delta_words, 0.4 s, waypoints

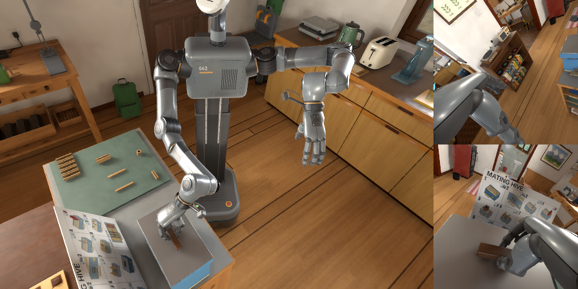R -127 878 391, 7 98 -18, -95 1 -30, 7, tips 16 29 123, 25 60 125, 6 45 64, -13 38 59. L 320 645 598, 0 100 0, -9 0 100, 96, tips 17 13 122, 29 -106 123, 6 -107 125, -18 -107 121. Base. Camera 1088, 3 73 69, 100 -3 0

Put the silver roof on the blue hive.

R down 9 tipaway 0 close 7t505521493i498480491r500500500 L away 1 B500500500
